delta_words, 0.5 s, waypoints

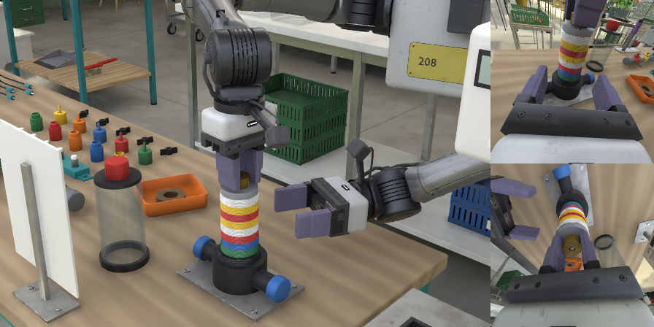R -8 400 841, 0 100 0, -77 0 -64, 27. L 72 474 868, -95 0 -33, -33 0 95, 74. Base. Camera 582, 0 41 91, 100 0 0

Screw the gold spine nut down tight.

R right 0 cw 1 open 13 L right 0 tipaway 0 B500500500
